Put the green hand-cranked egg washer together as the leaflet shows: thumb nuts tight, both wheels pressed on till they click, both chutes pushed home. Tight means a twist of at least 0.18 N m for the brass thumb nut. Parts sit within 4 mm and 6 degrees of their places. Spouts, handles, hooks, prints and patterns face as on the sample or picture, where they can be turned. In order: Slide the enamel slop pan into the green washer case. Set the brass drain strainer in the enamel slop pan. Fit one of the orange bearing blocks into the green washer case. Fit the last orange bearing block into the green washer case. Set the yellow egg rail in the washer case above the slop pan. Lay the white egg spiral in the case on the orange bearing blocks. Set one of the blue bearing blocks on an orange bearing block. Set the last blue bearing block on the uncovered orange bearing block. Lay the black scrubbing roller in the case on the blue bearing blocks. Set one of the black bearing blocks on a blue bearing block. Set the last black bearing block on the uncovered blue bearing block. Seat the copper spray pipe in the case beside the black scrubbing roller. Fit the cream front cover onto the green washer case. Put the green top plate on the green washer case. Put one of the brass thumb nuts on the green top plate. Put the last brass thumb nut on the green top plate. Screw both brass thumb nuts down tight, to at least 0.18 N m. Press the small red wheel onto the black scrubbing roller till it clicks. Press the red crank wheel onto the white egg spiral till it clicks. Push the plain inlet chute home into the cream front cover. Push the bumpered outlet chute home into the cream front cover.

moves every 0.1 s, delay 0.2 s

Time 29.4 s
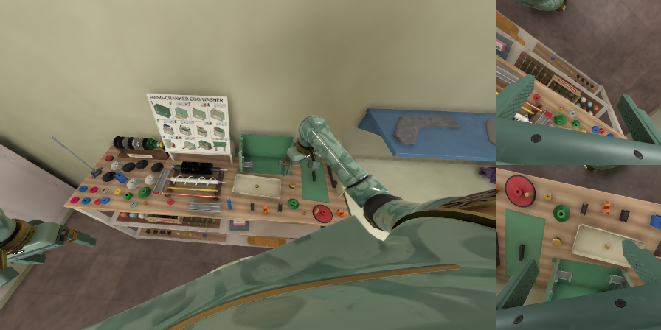C552 R550641351500600500406500465110e587601291 L376628273499600500406499465110e370564202 E480552

hold
B502499495
B506495483
B512489467
B518483452
B523479441
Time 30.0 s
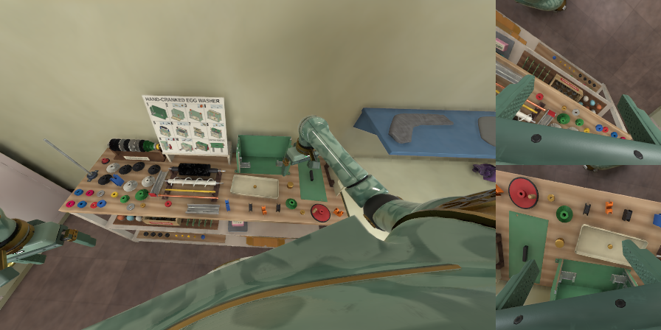C552 R550640352500600500406500465110e586601293 L376628274500600500406500465110e371564201 E480553

B525477433
B526476429
B525476431
B524478437
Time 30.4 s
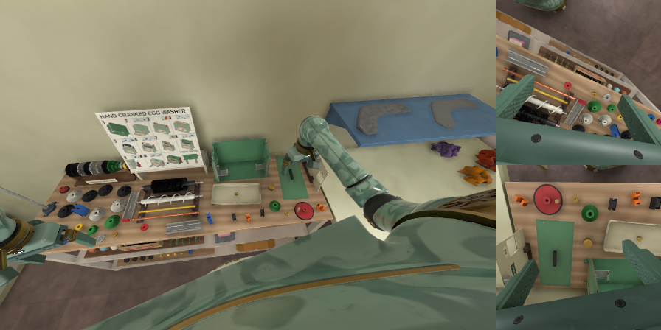C552 R550641351500600500406500465110e584601291 L376628273499600500406499465110e370564196 E480552

B520482446
B515486458
B509492475
B504497490
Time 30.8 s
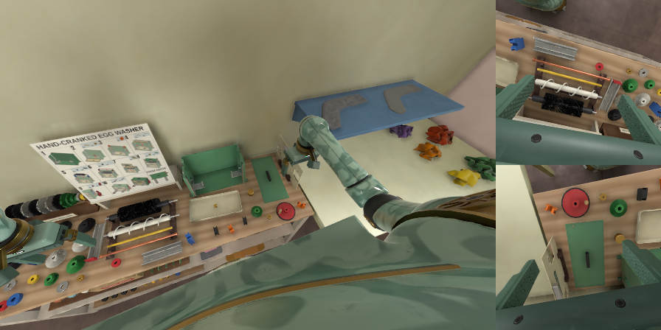C552 R550641351500600500406500465110e585601290 L376628273499600499406499465110e370564198 E480552

hold
hold
hold
hold
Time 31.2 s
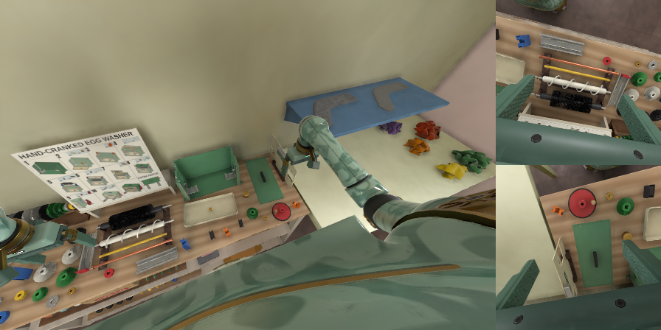C552 R550641351500600500406500465110e587601291 L376628274499600500406499465110e370564203 E480552

hold
hold
hold
R498492500 L501494502
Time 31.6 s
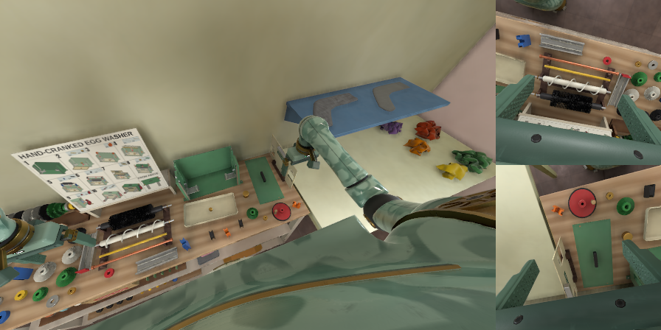C552 R550641351500600500406500465110e586601291 L376628273499600500406499465110e370564202 E480552

R497485503501500500500 L503487507501500500500
R496476505502500501500 L504480512
R494468506e515479520 L505473516502500501500
R491459507502500501500e521467528 L507466520502500501500
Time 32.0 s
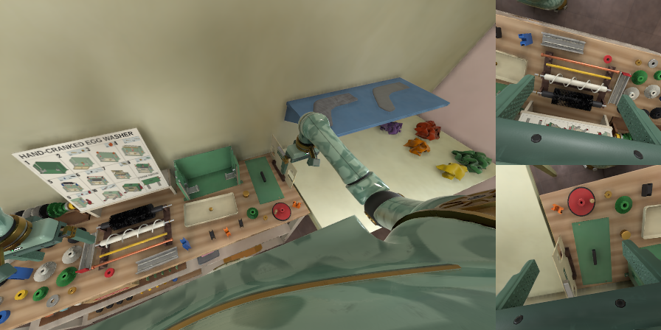C552 R549636352500600501406500465110e587600292 L377624275499600500406499465110e370564203 E480552

R490452508502500501500e520460531 L509460523503500501500
R489448509502500501500 L509456525503500501500
R489446510503500501500e510457530 L509454526503500501500
R489446509503500502500 L508454526503501501500
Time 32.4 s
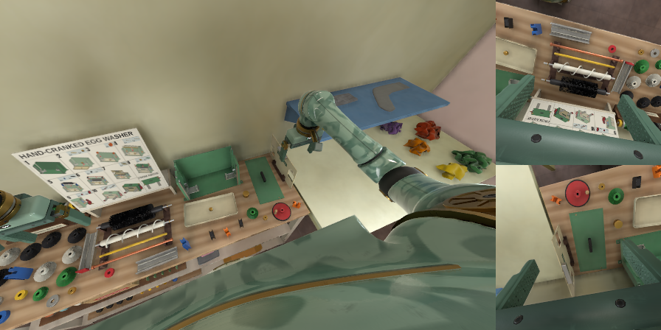C552 R545619355499600504406500465110e594588303 L379609284498600504406499465110e369563210 E480552

R488445509503500502500 L509454526503501500500
R488445509502500502500e499456524 L510453526503500500500
R489445509502500502500e498454521 L509453526503500501500
R489445509503500502500e496454518 L509453527503500501500
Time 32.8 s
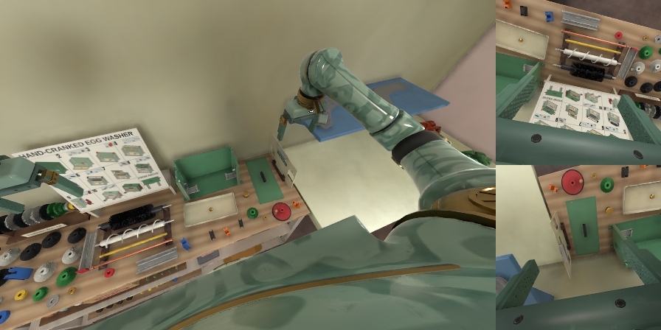C552 R540595359497600509406501465110e597570315 L383589295497600509406500466110e368558223 E480552

R489446509503501501500e495452515 L509454526503500501500
R489449509503500501500e493454512 L509457524503500501500e503466525
R490452508503500502500e492459509 L508460522503500501500e504464520
R491459506e493467506 L506466518503500501500e505470517
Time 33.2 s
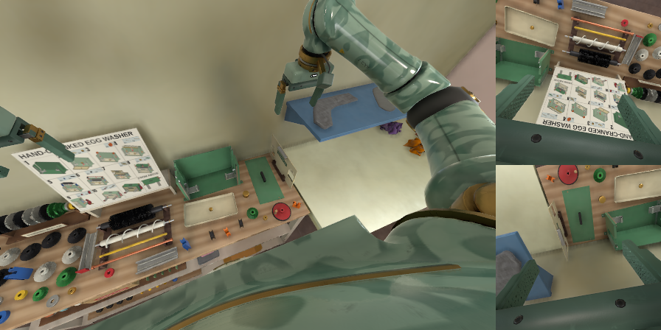C552 R535573363496599513406501466110e595550323 L387570307495599513406500466110e369548237 E480552

R493467505502500501500 L505472515
R495477504 L504480511502500500500
R497485502 L503488507
R499492501 L501494503
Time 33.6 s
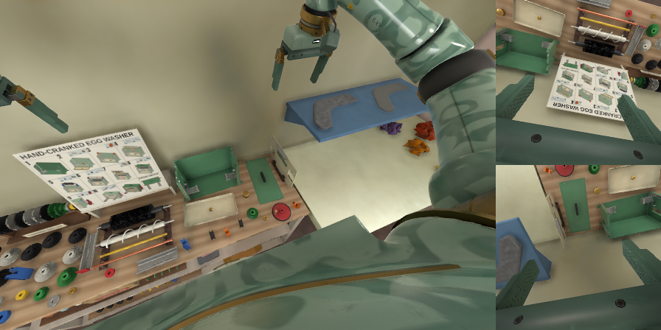C552 R532557366494599516406500466110e592536326 L390557315494599515406500466110e371536245 E480552

hold
R500499499
hold
Re502497499 Le500497498
R500503500 L500502500
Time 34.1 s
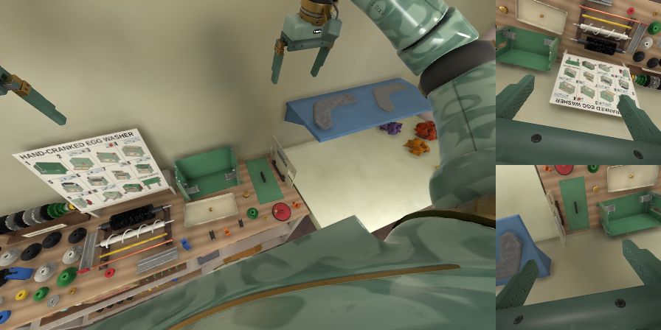C552 R531555367494599516406500466110e591533326 L390555316494598516406500466110e372534247 E480552

R501507500e504498497 L500506500e499497495
R500512499e505501496 L500512499e499500494
R500516499e504507497 L500517499e499506495
R500520500e504511497 L500520500e499511496
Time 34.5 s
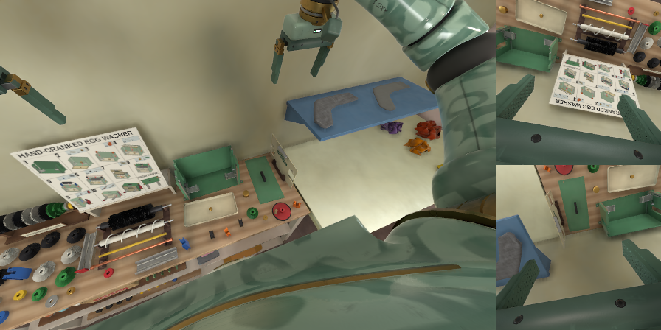C552 R531554367495599516406500466110e592529325 L390554316494598516406500466110e371530245 E480552

R500525500e504516497 L500525500e499515496
R500528500e504520498 L500528499e499519496
R500523500e502519499 L500524499e499518498
R500519499e502516499 L500519500e500516499
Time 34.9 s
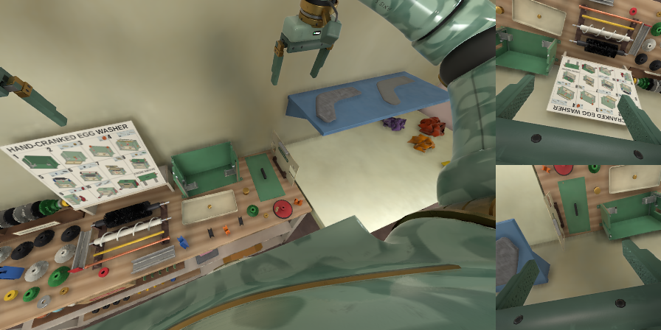C552 R531555366495599516406500466110e593526324 L390556316494599516406500466110e371526243 E480552

R500519499e502516499 L500518500e500516499
R500519499e501517499 L500519499e500517499
R500522499e501519499 L500522499e499519499
R500523500e502520500 L501523500e500520499
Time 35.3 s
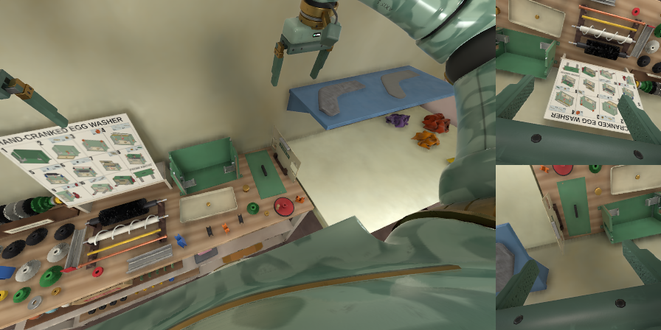C552 R531556366494599516406500466110e594524323 L390556315494598516406500466110e371525242 E480552

R500521500e501520500 L500521500e500519500
R500520500e501519500 L500520500e499518500
R501518499e501517500 L500518499e499516500
R501517499e502516500 L500517499e499515499
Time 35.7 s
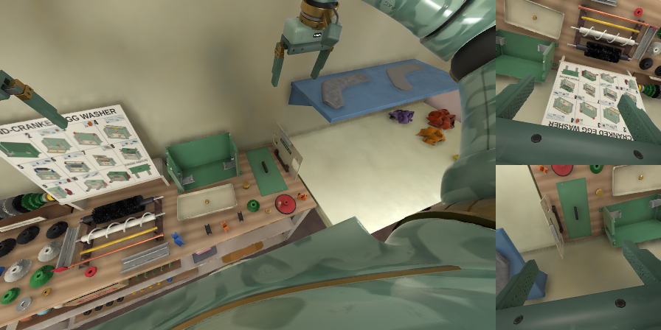C552 R531556366494599516406500466110e595523322 L390556315494599516406500466110e371524241 E480553

R500514499e501514500 L500514499e500514500
R500516500e501515500 L500517500e500515500
R500519500e501517500 L500520500e499517500
R500519500e501517500 L500518500e499517500
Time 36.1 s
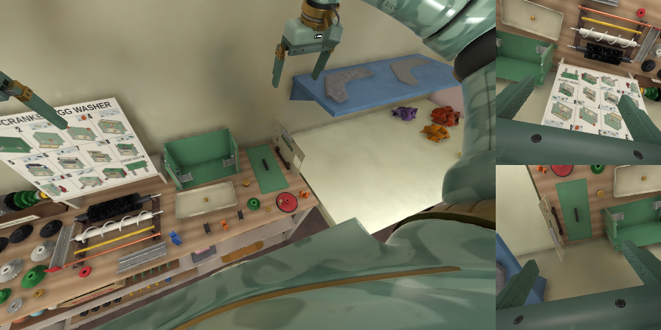C552 R532556365494599516406500466110e595523322 L391556314494598516406500466110e371523240 E480552

R500519500e501518500 L501519499e499518500
R500521499e501520501 L501521499e499520500
R500520499e501520501 L500520500e499519500
R500520500e502519500 L500520500e499518500
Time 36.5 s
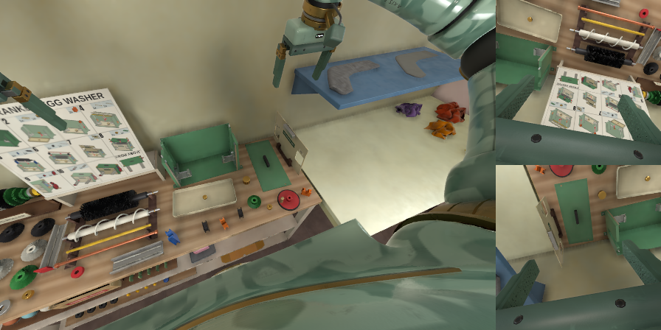C552 R532556364495599516406500466110e596521321 L391556313494598516406500466110e371522239 E480552

R500520499e502519500 L500520499e499519500
R500516499e501518501 L500516499e499518500
R500511499e501512500 L500511499e499512500
R500506499 L501506499
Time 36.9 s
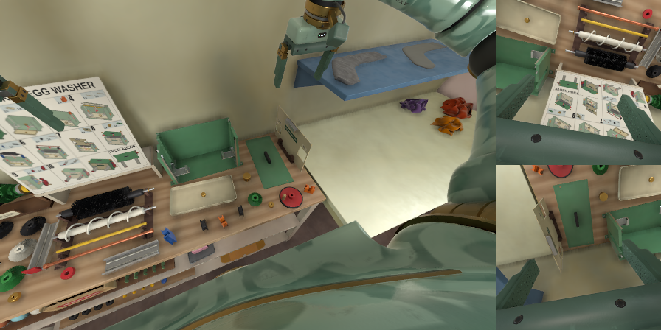C552 R533555362494599516406500466110e597520320 L392555311494598516406500466110e371520237 E480552

hold
R501500499 L500500499
hold
hold
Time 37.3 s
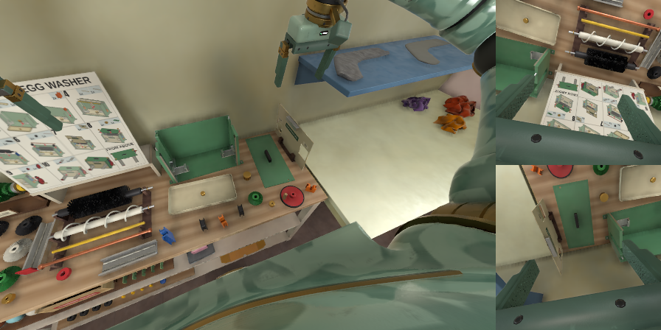C552 R533554361494599516406500466110e597520319 L392554311494598516406500466110e371521237 E480552

hold
R500501500e500501499 L500501499e500500500
R500505500 L500504499
R500509500e501508500 L500509500e500507500
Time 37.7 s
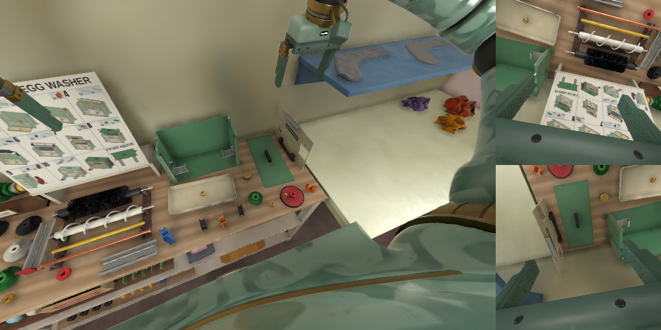C552 R533554361494599516406500466110e597520319 L392554311494598516406500466110e371521237 E480552

R500514500e501513501 L500515500e499513501
R500520500e502518501 L500520500e498518501
R500523500e502520502 L500522501e498519501
R500524500e502521502 L500523500e498520501
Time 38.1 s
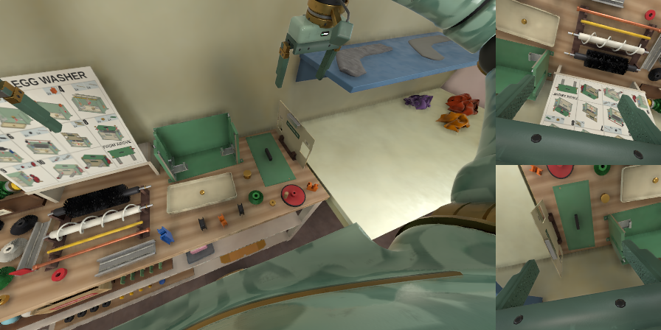C552 R533554361495599516406500466110e598519318 L392555310494599516406500466110e371519236 E480552

R500522500e501520502 L500522500e498520501
R500522500e501521502 L500523500e498522502
R500522500e501523503 L500523499e497523502
R500520500e501521503 L500519499e498520502
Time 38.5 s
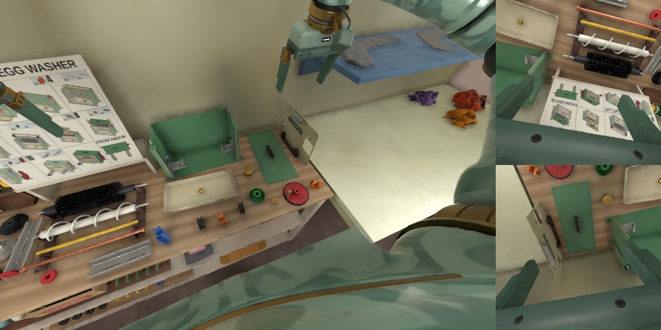C552 R534556359495599516406500466110e599518317 L393556308494598516406500466110e370519234 E480552

R500520499e501520503 L500519500e498519502
R500520499e501520503 L500520500e498519502
R500519500e501519503 L500519500e498519502
R500519500e501519503 L500519499499500500500e498520502
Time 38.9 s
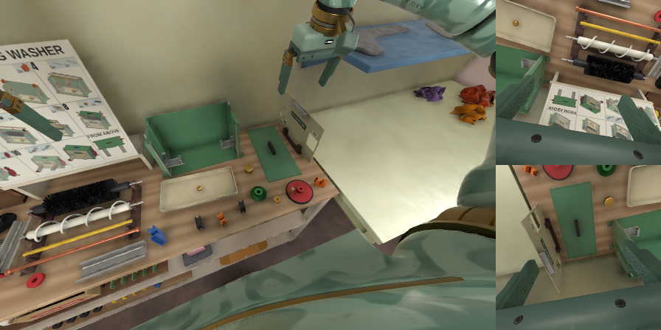C552 R535556356494599516406500466110e601519316 L394556306494598516406500466110e370519232 E480552

R500520500e501521503 L501520499e497521503
R500520500e501521504 L500520500e497521502
R500517500e501518503 L500517500e497518501
R501516499e501517503 L500516499e498518502
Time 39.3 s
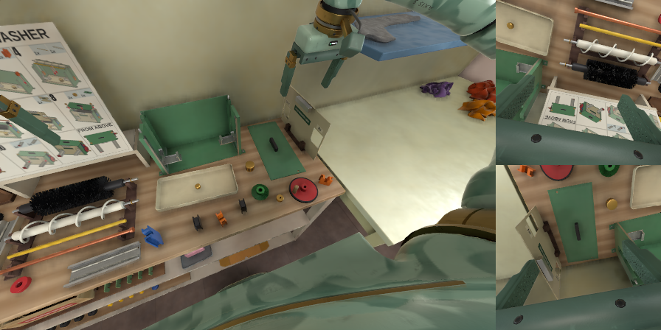C552 R536556353494599516406500466110e602519314 L395556302494599516406500466110e370519230 E480553

R501519499e501520503 L500519499e497520502
R500522500e501523504 L500522500e496522502
R500520500e501521504 L501520500e497520502
R500518499e501520504 L501519499e497520502
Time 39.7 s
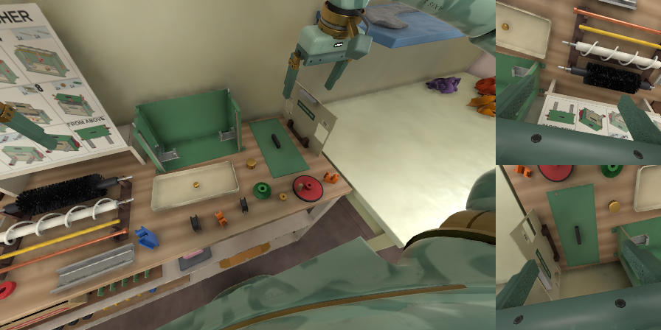C552 R537556350494599516406500466110e604518312 L396556299494599516406500466110e370518227 E480553

R500519499e501521504 L500520499e496521501
R500519499e501520504 L500519500e497520502
R500520499e502521504 L500519499e497521502
R501519499e501521504 L501518499e496522502
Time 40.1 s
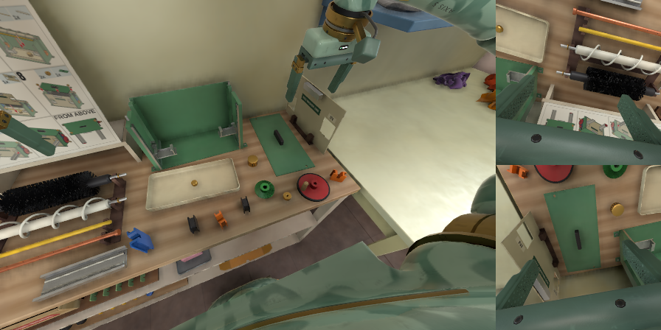C552 R538555347494599516406500466110e606519310 L397556296494599516406500466110e370519224 E480552

R501515499e501520504 L500515499e496521501
R501510499e501515503 L500510499e497515501
R500504498e501508501 L501504498501500500500e498508499
hold
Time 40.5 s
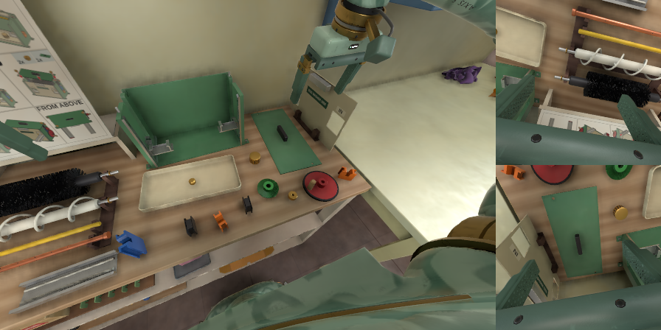C552 R540553342494599516406500466110e608518307 L399554291494599516406500466110e370518221 E480553

hold
R500501500500500500500
hold
hold
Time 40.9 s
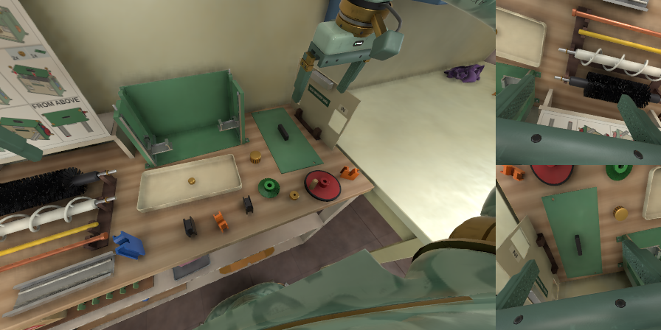C552 R541552341494599516406500466110e609519307 L400552290494598517406500466110e370519220 E480552

E509498
E533492
E565484
E593478
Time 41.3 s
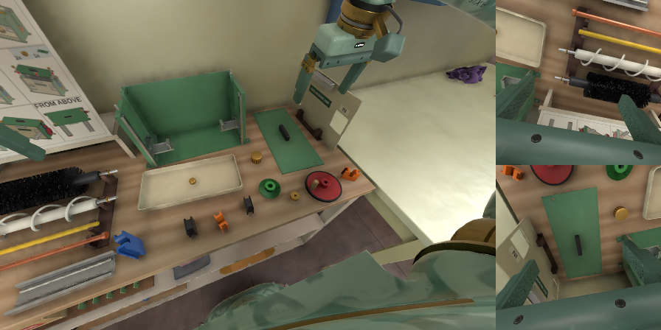C552 R542553341495598516405500468110e610519305 L401553292495598517405500467110e370519222 E481552

E603475
E592478
E561485
hold
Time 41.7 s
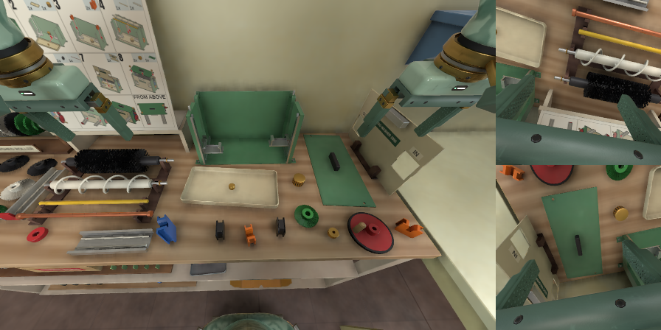C547 R578554317501599517400500504110e629521260 L429554323501598518400500504110e375521269 E502547

hold
hold
hold
hold
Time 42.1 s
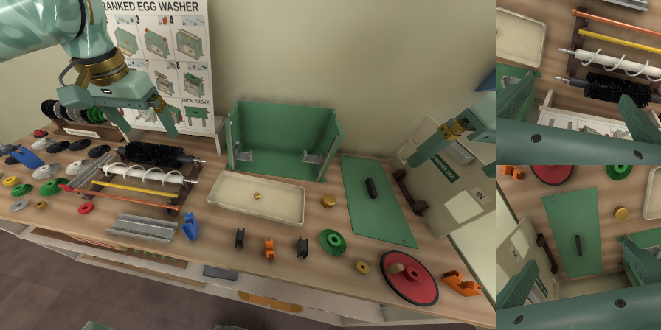C544 R591555303504599517402500519110e631521239 L444555333504598517402500519110e382521288 E511545

hold
L505504499500501500460
L512508499501501500460
L521514498502501500460
L527518498502501500500
L534523498503501499500
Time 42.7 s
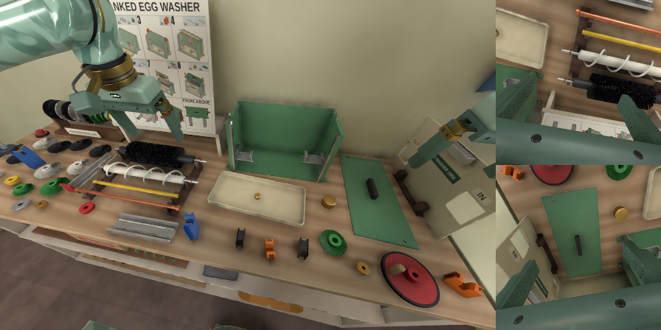C544 R591555303504599517402500520110e631521239 L447557332504598518402500520110e383522289 E511545

L540527497503502499460
L543530496504502499476
L545530497504502498500
L546530497504502498500
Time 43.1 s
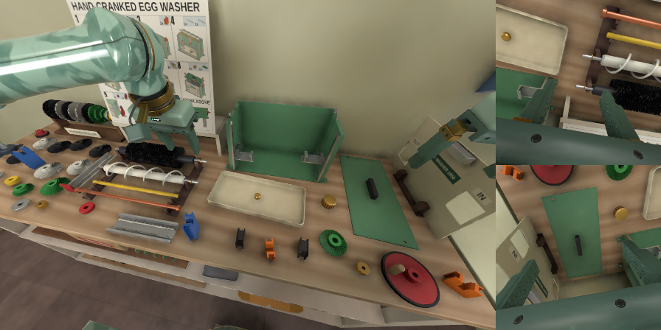C544 R591555303504599517402500520110e632521239 L463568332504598522403499522047e390523297 E511545

L546531496504502498500
L546531496504502499500
L546531497504502499500
L544529497504502498500
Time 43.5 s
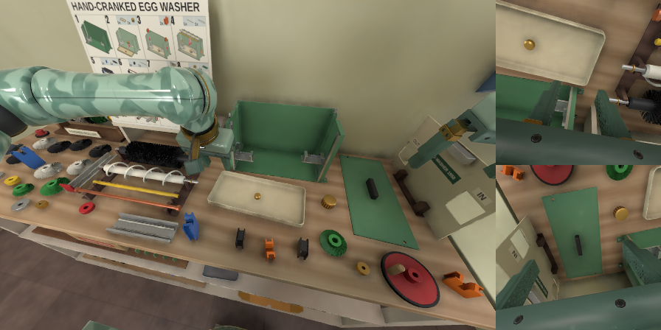C544 R591555303504599517402500520110e631521239 L482581330507596527403500525046e404527307 E511545

L540527497503502498500
L534522497503501499500
L527518498503501499500
L519513499
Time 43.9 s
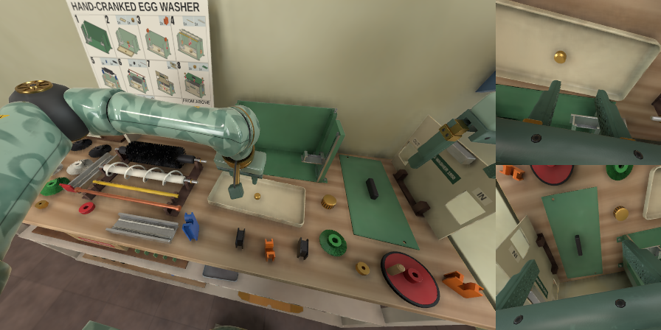C544 R591555303504599517402500520110e631521239 L500594329508595531404500527046e422533315 E511545

L512508499501501499500
L506503499
hold
hold
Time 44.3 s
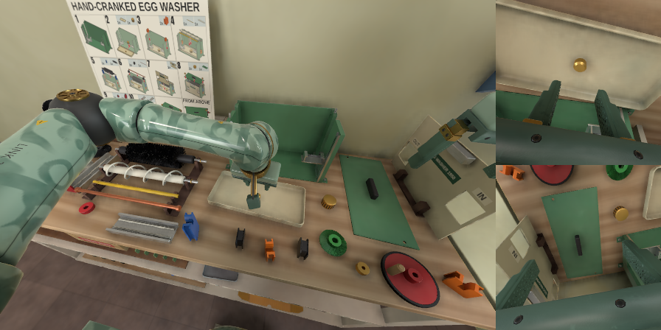C544 R591555303504599517402500519110e631521239 L507599329509594533404500528046e431537316 E511545

hold
hold
L500506501500499500500
L500513501
L500519501
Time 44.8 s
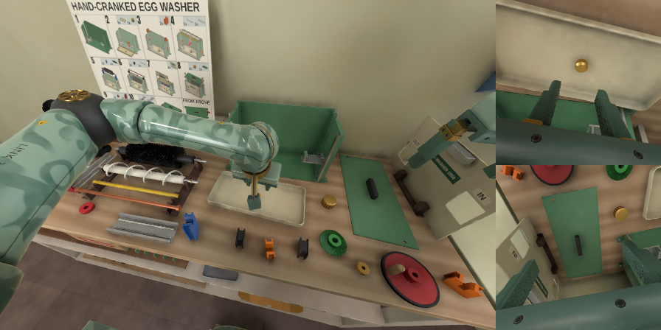C544 R591555303504599517402500520110e631521239 L508599329510594533404500528046e431538317 E511545

L499521500
L499519500500499500500
L500515499
L500511499
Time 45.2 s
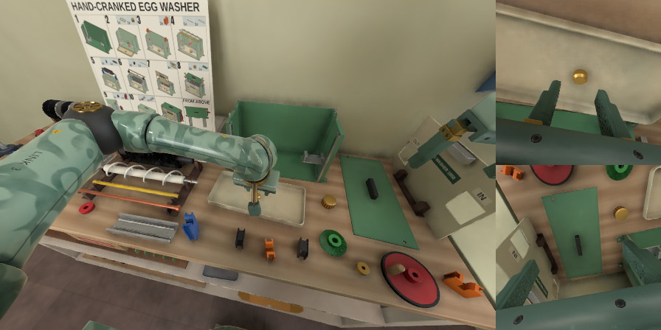C544 R591555303504599517402500520110e631521239 L507607330509594533404500527046e431543317 E511545

L500509499
hold
hold
hold
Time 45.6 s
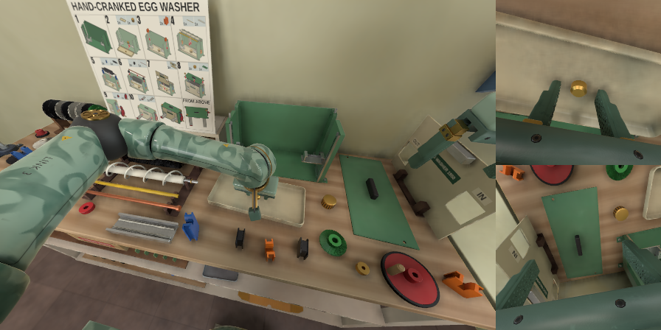C544 R591555303504599517402500520110e631521239 L508612330509594533404500527046e432546316 E511545

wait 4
L499499499500500500460
L499499499500500500460
L500499500500500500460
L500500500500500500481
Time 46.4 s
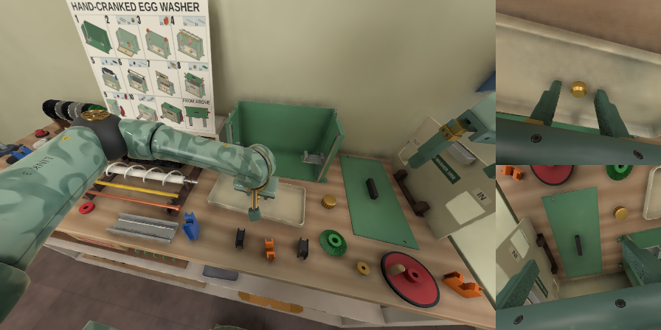C544 R591555303504599517402500519110e631521239 L507612329509594533404500527029e432546316 E511545

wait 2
L501498500
L504494500
L510493503501498500500
R500499499 L517495506501497500500
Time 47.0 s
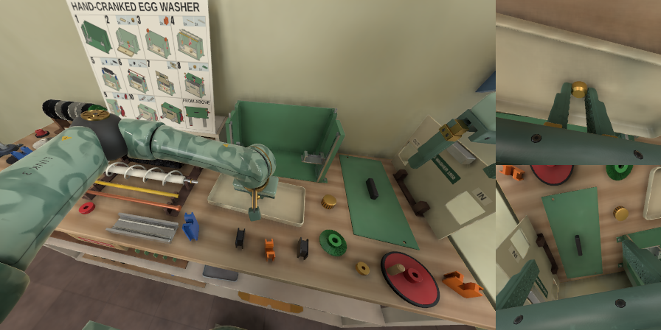C544 R591555303504599517402500520110e631521239 L508612330509594533404500527020e432546316 E511545

L521496507500496500500
L521497507500496500500
L518498506501497500500
L513498503501498500500
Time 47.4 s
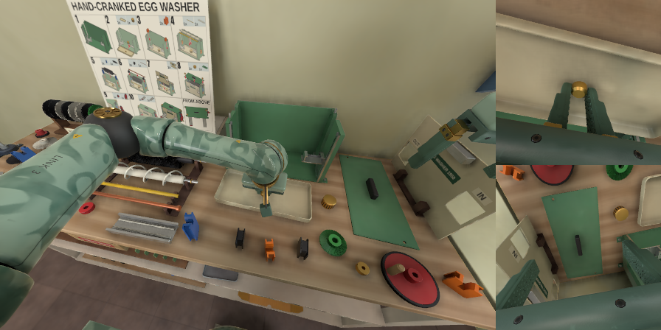C544 R591555303504599517402500520110e631521239 L514610332507594533403499523020e439545317 E511545

L507498501
L503498500500499499500
hold
hold
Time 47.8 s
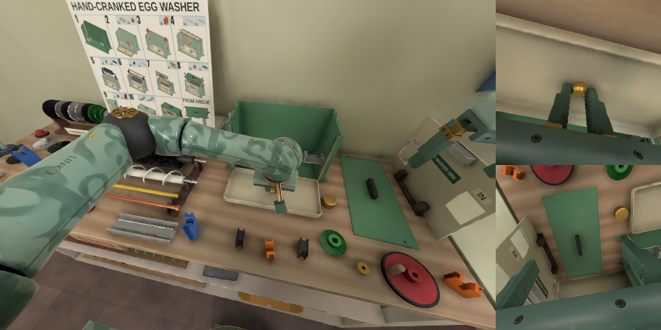C544 R591555303504599517402500520110e631521239 L520610334506594534402499519020e446545317 E511545

L501498505
L502498511
L503498516
L503498520
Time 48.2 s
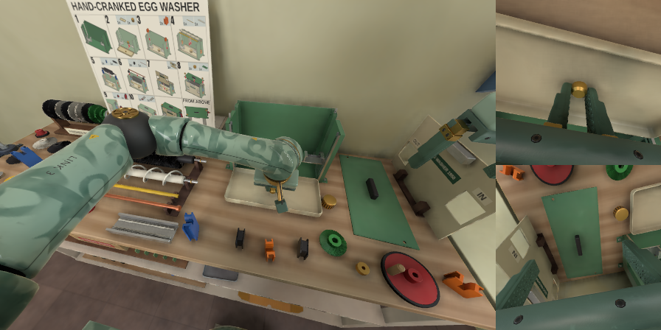C544 R591555303504599517402500519110e631521239 L520610335506594534402500519020e446545317 E511545

L505498526
L506499531
L507499536
L507499539
